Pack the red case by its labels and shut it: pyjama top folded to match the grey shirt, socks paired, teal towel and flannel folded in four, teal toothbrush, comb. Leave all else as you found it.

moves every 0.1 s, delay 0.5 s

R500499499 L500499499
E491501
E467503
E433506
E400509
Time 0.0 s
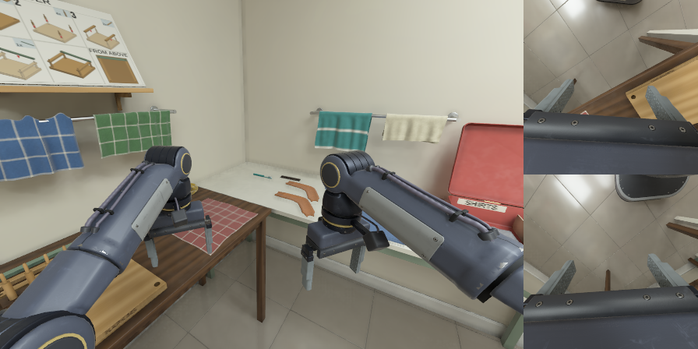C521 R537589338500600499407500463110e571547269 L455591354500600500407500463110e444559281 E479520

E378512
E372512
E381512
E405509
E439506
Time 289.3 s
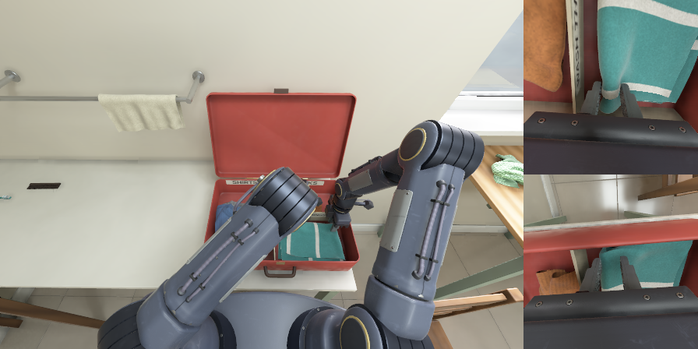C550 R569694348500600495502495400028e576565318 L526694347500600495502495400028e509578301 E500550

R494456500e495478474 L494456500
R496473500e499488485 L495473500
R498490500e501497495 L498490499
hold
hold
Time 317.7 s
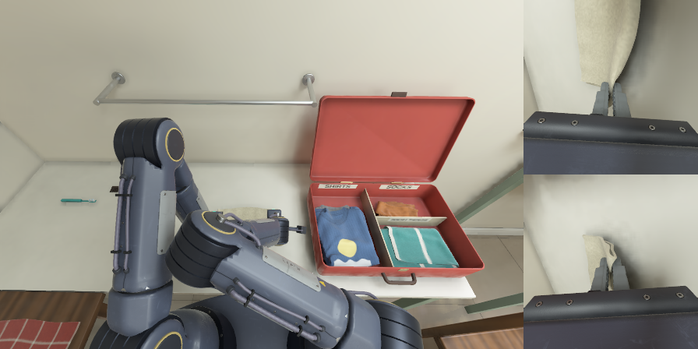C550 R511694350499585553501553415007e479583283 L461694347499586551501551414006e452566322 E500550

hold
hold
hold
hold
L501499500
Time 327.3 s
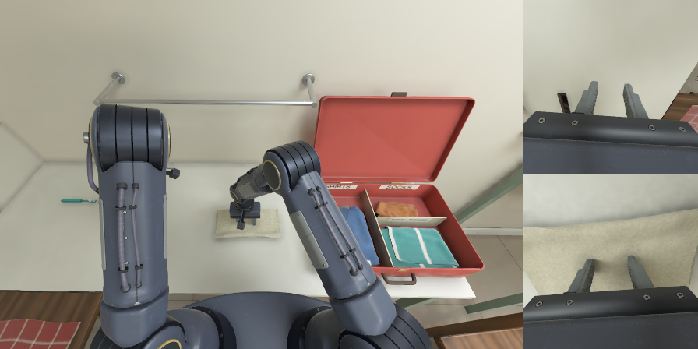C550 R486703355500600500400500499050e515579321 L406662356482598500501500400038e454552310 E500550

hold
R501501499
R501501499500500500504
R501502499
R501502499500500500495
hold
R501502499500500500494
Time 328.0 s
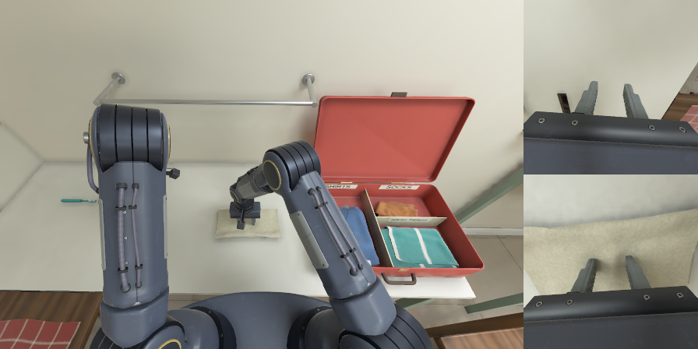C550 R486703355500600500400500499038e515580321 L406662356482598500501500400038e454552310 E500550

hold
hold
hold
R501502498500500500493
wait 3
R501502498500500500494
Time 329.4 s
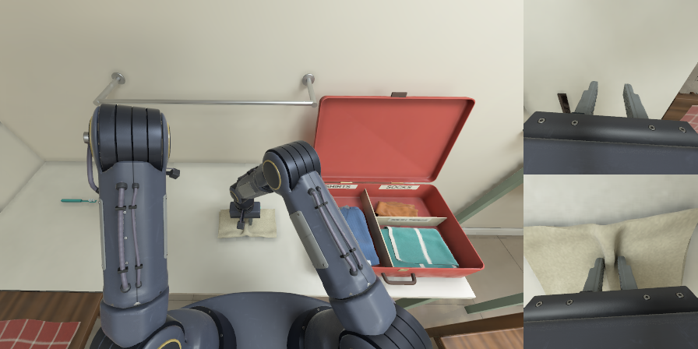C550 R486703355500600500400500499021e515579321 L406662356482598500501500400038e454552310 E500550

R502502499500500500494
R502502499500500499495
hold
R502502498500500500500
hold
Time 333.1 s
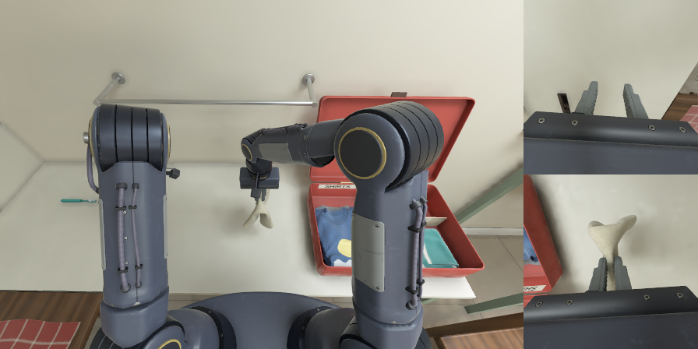C550 R500648350500600500400500499011e538544299 L406662356482598500501500400038e454552310 E500550

R508495497
R503498498
hold
hold
hold
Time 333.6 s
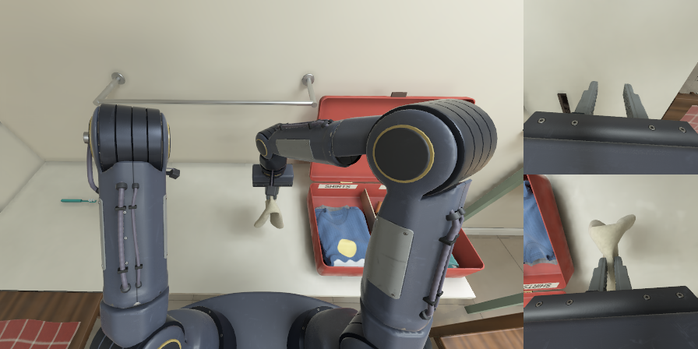C550 R509643347500600500400500499011e546540294 L406662356482598500501500400038e454552310 E500550

hold
hold
hold
hold
hold
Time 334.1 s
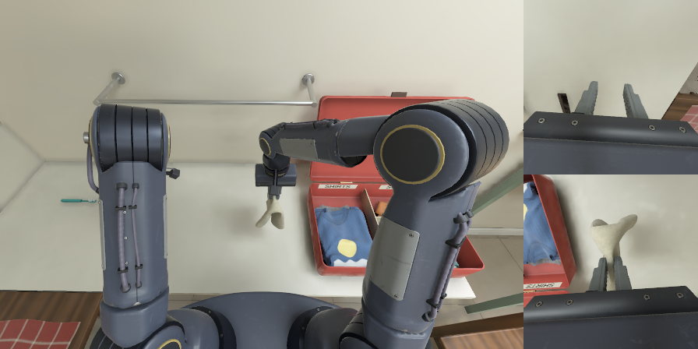C550 R510643347501600500400501499011e547540293 L406662356482598500501500400038e454552310 E500550

hold
hold
hold
B500506500
B500518500
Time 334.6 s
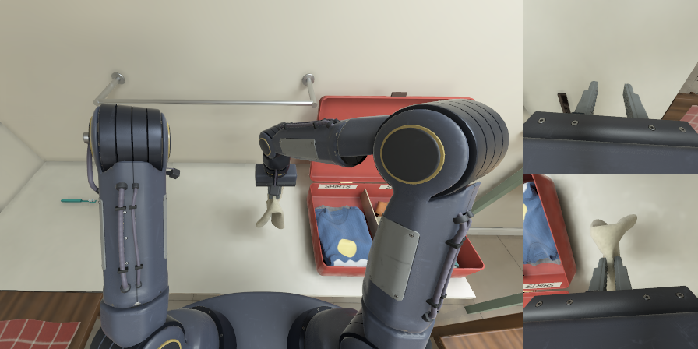C550 R510643347501600500400501499011e547540293 L406662356482598500501500400038e454552310 E500550

B499532501
B499544501
B499554501
B499560501
B499560502
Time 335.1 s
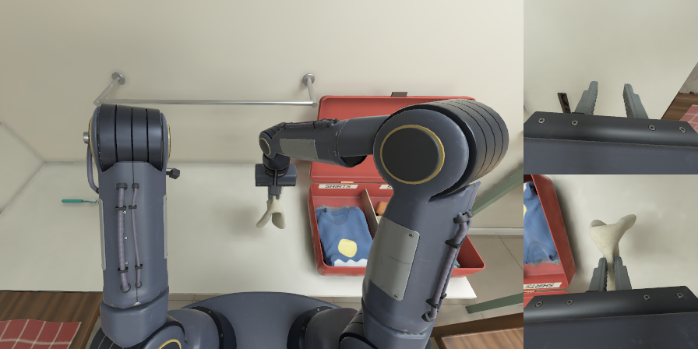C550 R510643347500600500400500499011e547540293 L405661356482598500501500400038e454552310 E500550

B499560502
B499556501
B499546501
B499538501
B500523501
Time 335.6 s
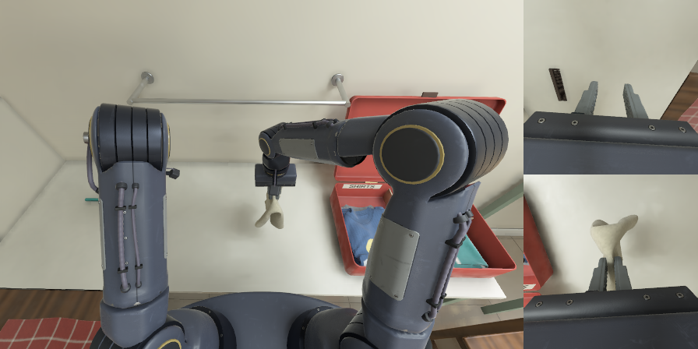C550 R510643347501600500400501499011e551540293 L406662356482598500501500400038e458552310 E500550

B500510500
hold
hold
hold
hold
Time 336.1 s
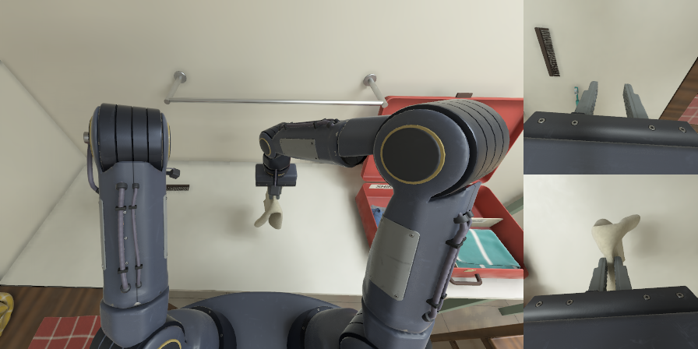C550 R511643347501600500400501499011e550540293 L406662356482598500501500400038e457552310 E500550

hold
hold
hold
hold
hold
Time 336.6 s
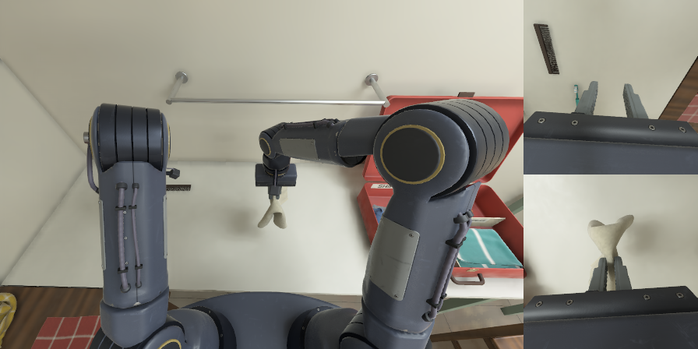C550 R510643347501600500400501499011e547540293 L406662356482598500501500400038e454552310 E500550

hold
hold
hold
hold
hold
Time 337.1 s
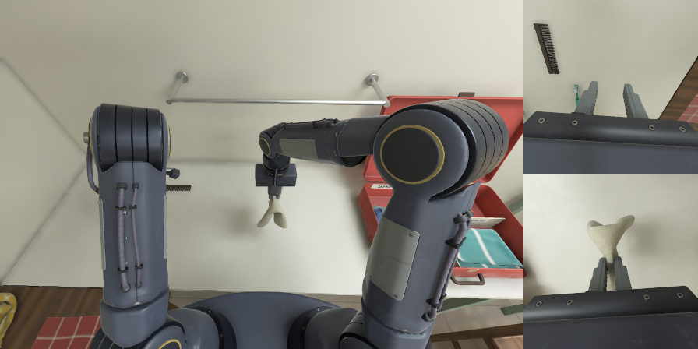C550 R510643347501600500400501499011e547540293 L406662356482598500501500400038e454552310 E500550

hold
hold
hold
hold
hold
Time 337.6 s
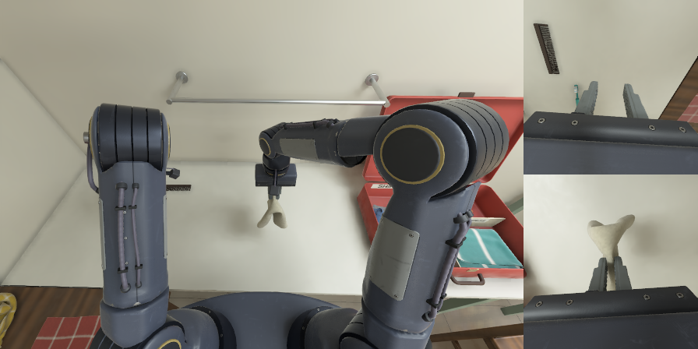C550 R510643347501600500400501499011e547540293 L406662356482598500501500400038e454552310 E500550

hold
hold
hold
hold
hold
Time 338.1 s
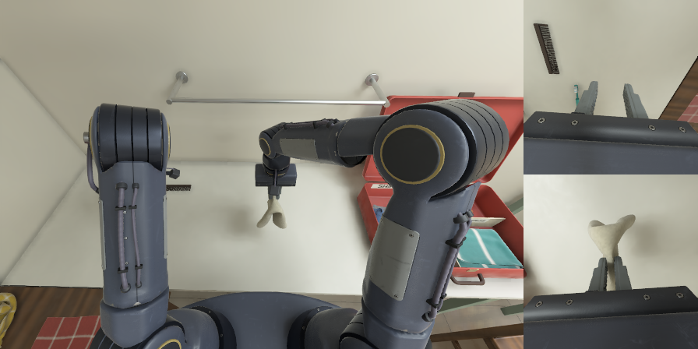C550 R510643347501600500400501499011e547540293 L406662356482598500501500400038e454552310 E500550

hold
hold
hold
hold
hold
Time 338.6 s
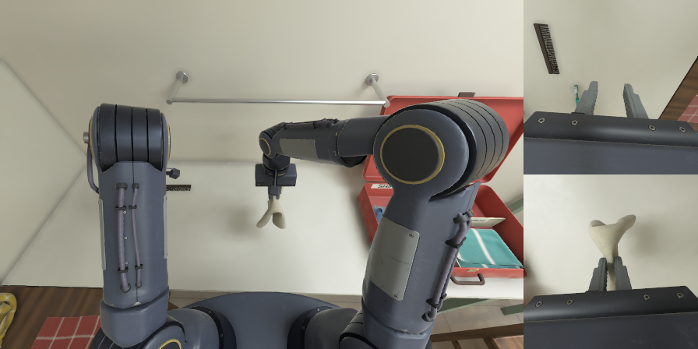C550 R510643347501600500400501499011e547540293 L406662356482598500501500400038e454552310 E500550

hold
hold
hold
hold
hold
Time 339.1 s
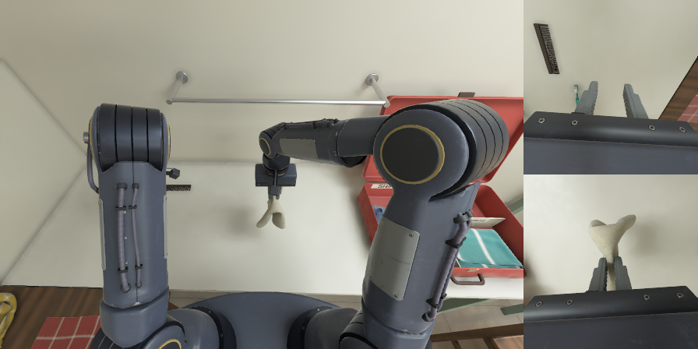C550 R510643347501600500400501499011e547540293 L406662356482598500501500400038e454552310 E500550

hold
hold
L492501503
L484504508
L477507511500500499500
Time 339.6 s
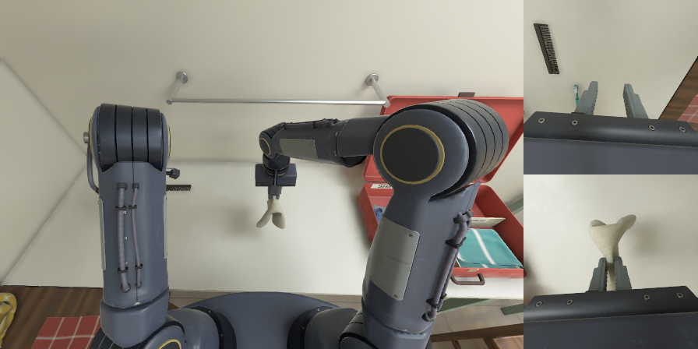C550 R510643347501600500400501499011e547540293 L406662356482598500501500400038e454552310 E500550

L474508513
L472510514500500499500
L470512516
L469514517501501499500
L467516517501501499497
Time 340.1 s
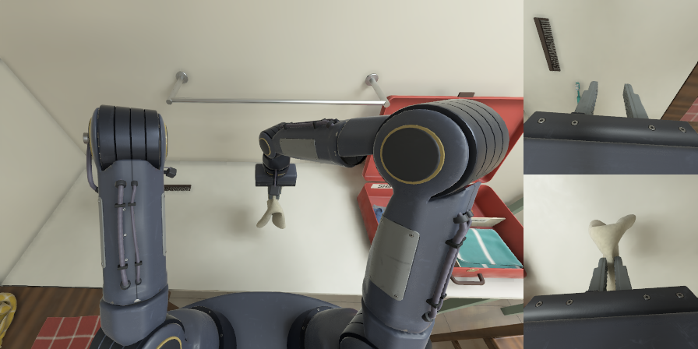C550 R510643347501600500400501499011e547540293 L401663358482598500501500400038e452554312 E500550

L467518517500500499500
L467519517500500499500
L469520517501500499500
L471521516501500499500
L473521515
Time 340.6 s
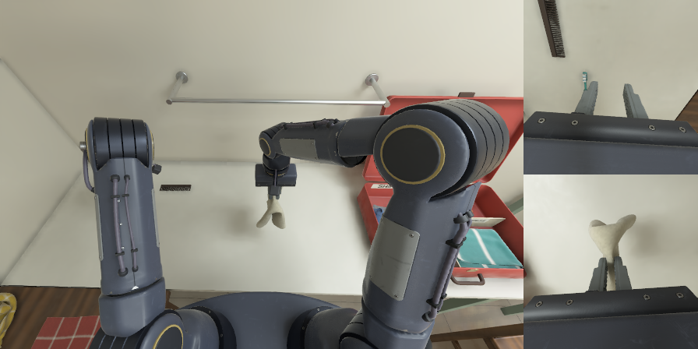C550 R510643347501600500400501499011e547540293 L385670367485599500500500400038e440565320 E500550

L475522513
L478521512501500499500
L481520511
L483518509
L487515507
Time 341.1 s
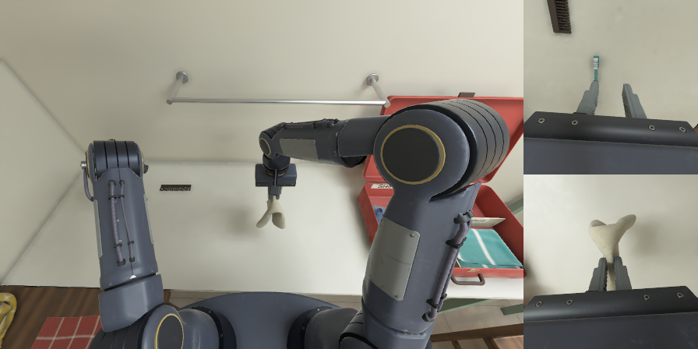C550 R510643347501600500400501499011e547540293 L368681376487599499500499400035e425583326 E500550

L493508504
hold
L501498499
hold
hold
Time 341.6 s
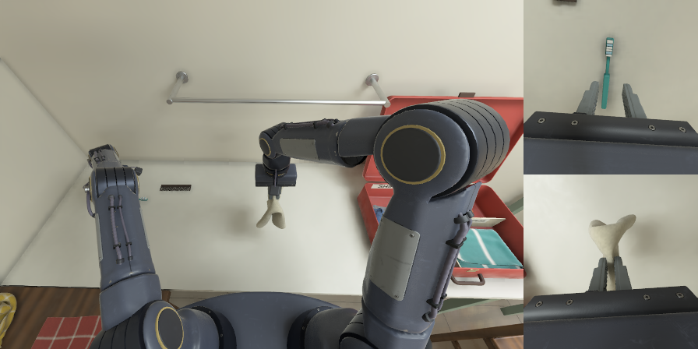C550 R511643347501600500400501499011e548540293 L357693382488599500500500400035e413604327 E500550

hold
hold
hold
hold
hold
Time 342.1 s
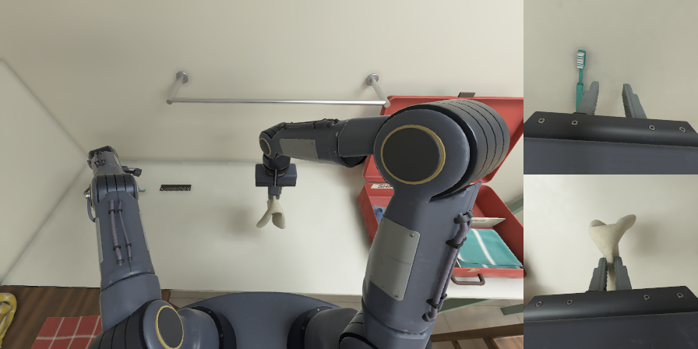C550 R511643347501600500400501499011e548540293 L355694383488599500500500400035e411610326 E500550

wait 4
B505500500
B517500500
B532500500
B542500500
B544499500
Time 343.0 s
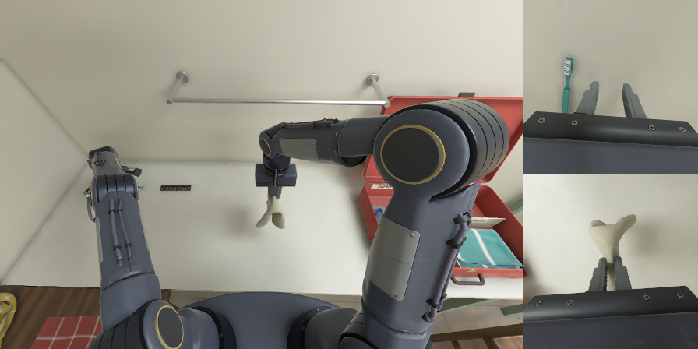C550 R511643347501600500400501499011e548540293 L355694383488599500500500400035e411610326 E500550

B538499500
B524500500
hold
hold
hold
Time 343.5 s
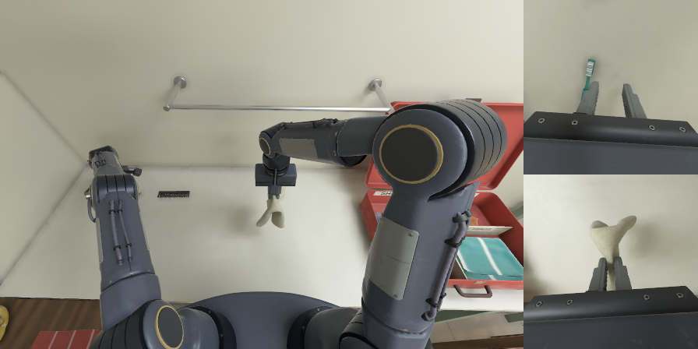C550 R511643347501600500400501499011e547540294 L355694383488599500500500400035e410610327 E500550

hold
hold
hold
hold
hold
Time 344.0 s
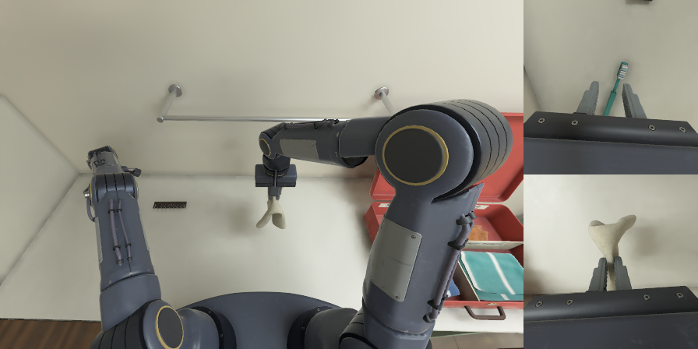C550 R511642346501600500400501499011e548539292 L355694382488599500500500400035e411609326 E500550

hold
hold
hold
hold
hold
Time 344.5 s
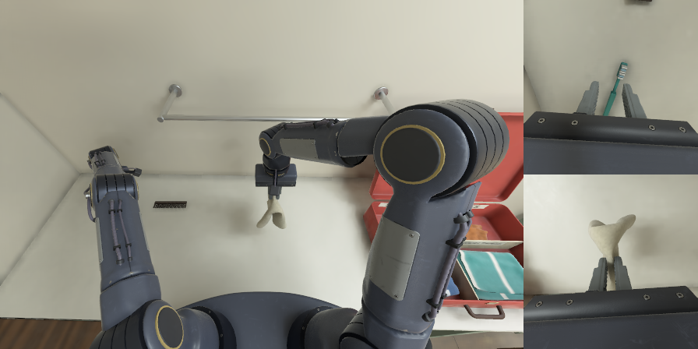C550 R511643347501600500400501499011e548540293 L355694383488599500500500400035e411610326 E500550

hold
hold
hold
hold
hold
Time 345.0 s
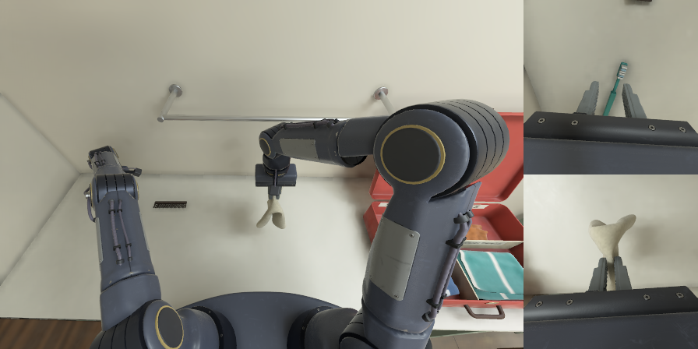C550 R511643347501600500400501499011e548540293 L355694383488599500500500400035e411610326 E500550

hold
hold
hold
hold
hold
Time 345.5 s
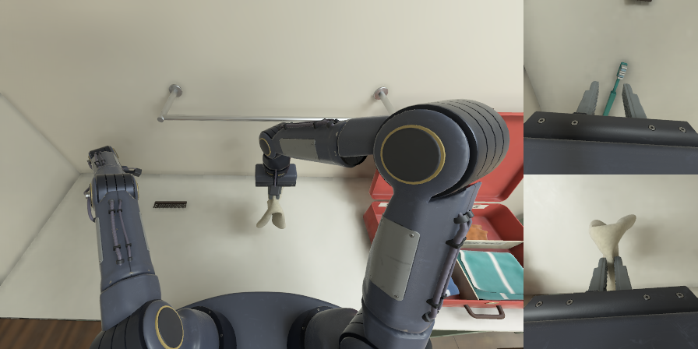C550 R511643347501600500400501499011e548540293 L355694383488599500500500400035e411610326 E500550

hold
hold
hold
hold
L498499498500501501500
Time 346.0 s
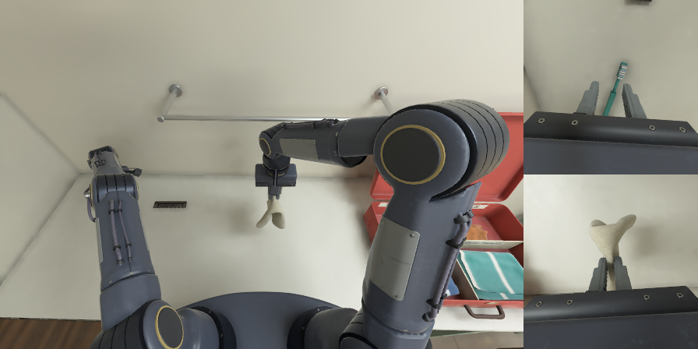C550 R511643347501600500400501499011e548540293 L355694383488599500500500400035e411610326 E500550

L495499497500503502497
L493500497500504504500
L492500497501504504500
L491501497501505504500
L490501497501505505500
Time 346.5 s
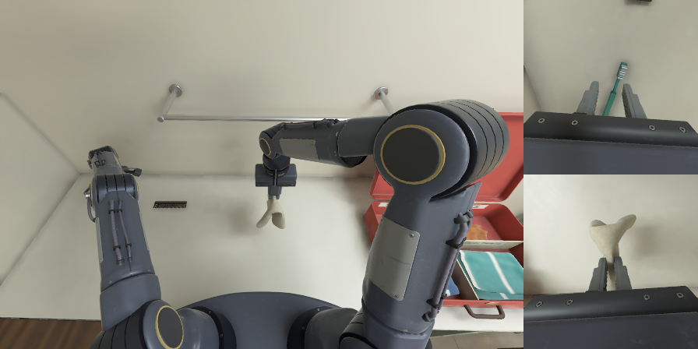C550 R511643347501600500400501499011e548540293 L355694383488599500500500400035e411610326 E500550

L490503498500505506500
L490504499500506505500
L491506498501506505500
L492506499501505505500
L493507499
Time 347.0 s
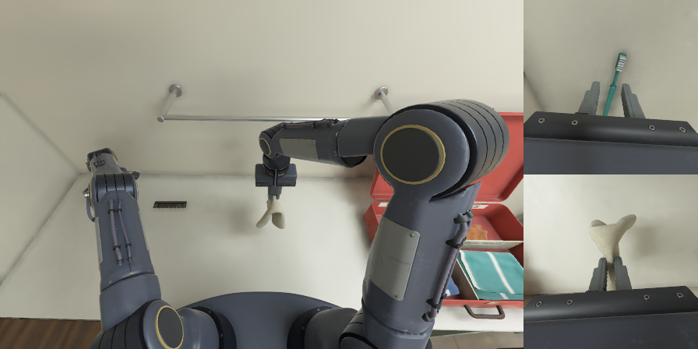C550 R511643347501600500400501499011e548540293 L351695382482598502493501400032e410609326 E500550

L494510499500502502497
L495511499
L497508500501501501500
L499505499
hold
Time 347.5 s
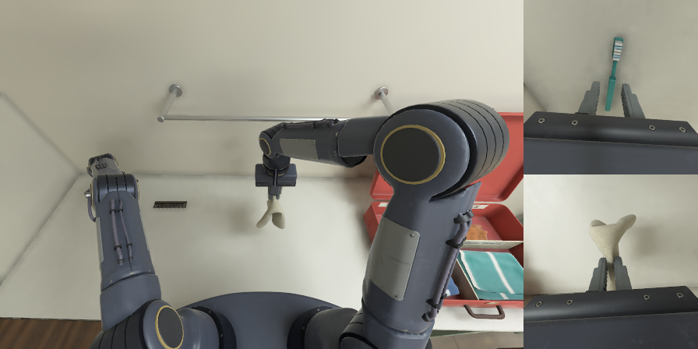C550 R511643347501600500400501499011e548540293 L346698382473596505483500401032e411610326 E500550

hold
hold
hold
hold
hold
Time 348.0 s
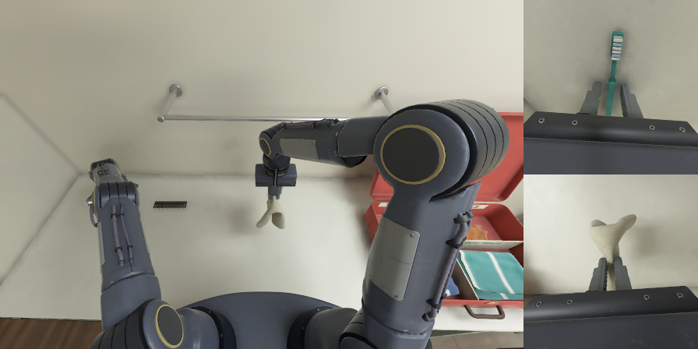C550 R511643347501600500400501499011e548540293 L343704382471596506481500402029e409616325 E500550

hold
L501498499
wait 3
L501498499500500500489
hold
hold
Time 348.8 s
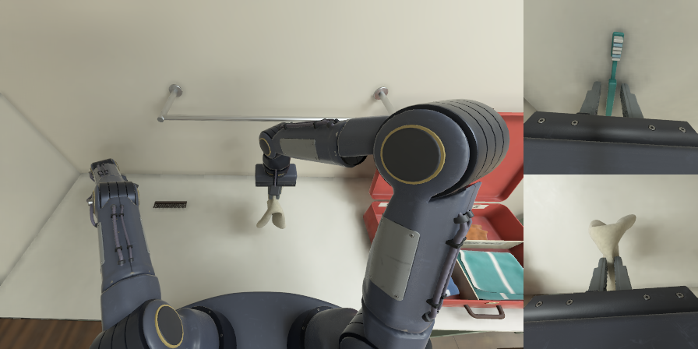C550 R511643347501600500400501499011e548540293 L343703382471596506481500402029e409616325 E500550

L501499498
hold
hold
L501498499500500500482
hold
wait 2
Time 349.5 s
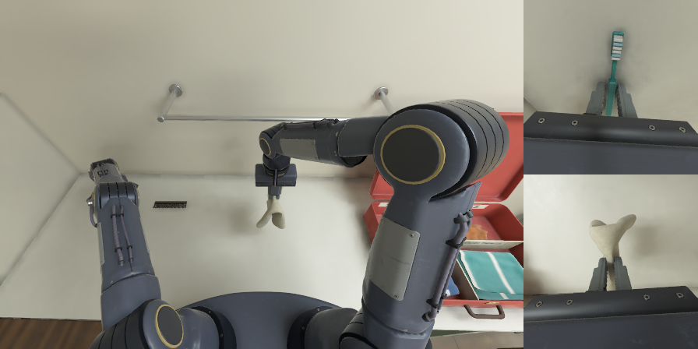C550 R511643347501600500400501499011e548540293 L343703382472596506481500402018e408616325 E500550

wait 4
L505489497
L508479496500501501500
L511473495500502501500
L514473493500503500500
L517475491500505500500
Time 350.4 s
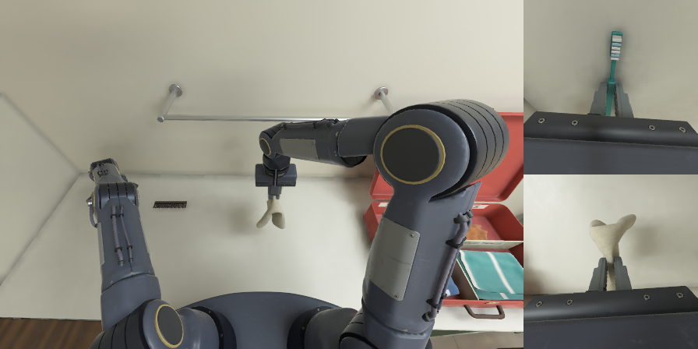C550 R511643347501600500400501499011e548540293 L343703382472596505481500402011e408617325 E500550

L519477489500507500500
L522477485499511499500
L526478481499514499500
L530479477499516499500
L533480474499516499500
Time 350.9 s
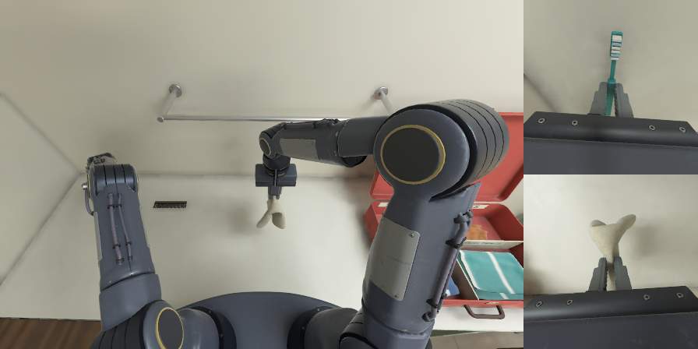C550 R511643347501600500400501499011e548540293 L348693380471596507477500403011e414602327 E500550

L537480471498517498500
L539482470498518498500
L542483472499518499500
L543483474499518499500
L543484479498518498500
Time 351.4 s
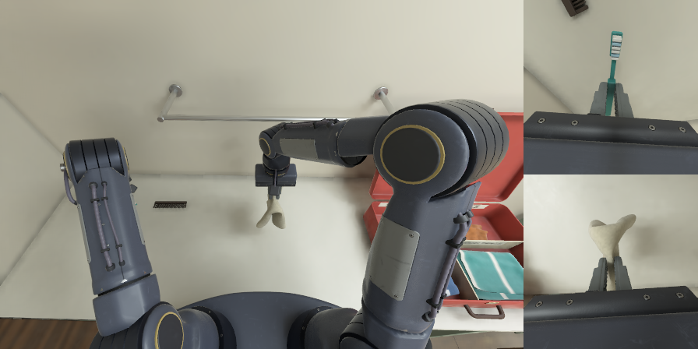C550 R511643347501600500400501499011e547540293 L361682370475596513455500411011e420578322 E500550

L542485482498518498500
L542486486498518499500
L542486488498518499500
L542487488498517499500
L543487488498517499500
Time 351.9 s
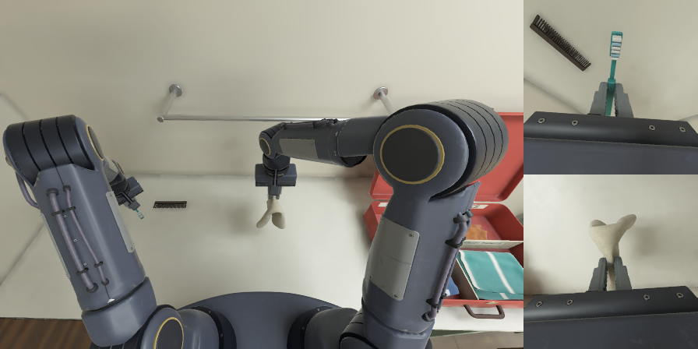C550 R510643347501600500400501499011e547540293 L383672357482597518428500431011e425556309 E500550

L541488490498516500500
L540490492498516500500
L538491493498515499500
L536492495499514499500e512493492
L533493496499512499500e512495495
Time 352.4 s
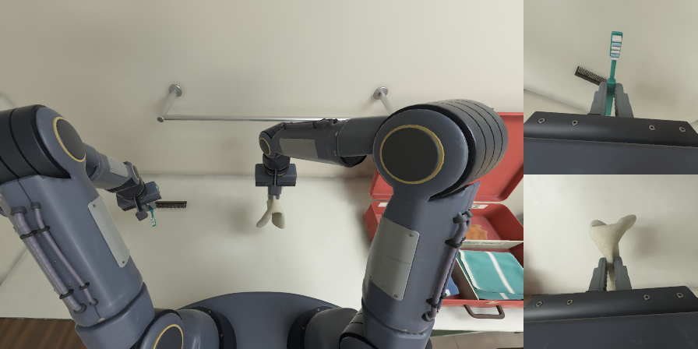C550 R510643347501600500400501499011e547540293 L405665350490598520409499459011e430545297 E500550

L531494496499511500500e509496496
L528495497499510500500e506497496
L523496498499508499500e505499498
L513497499499505499500e503500499
L505498499e501500500
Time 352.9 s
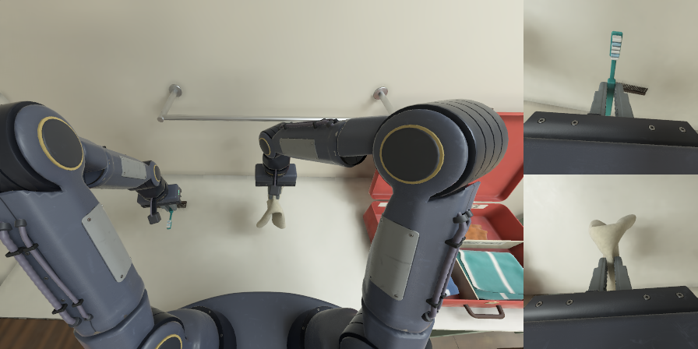C550 R510643347501600500400501499011e547540294 L426660347496598519401499486011e436540290 E500550

Le500500501
hold
hold
hold
L500500499
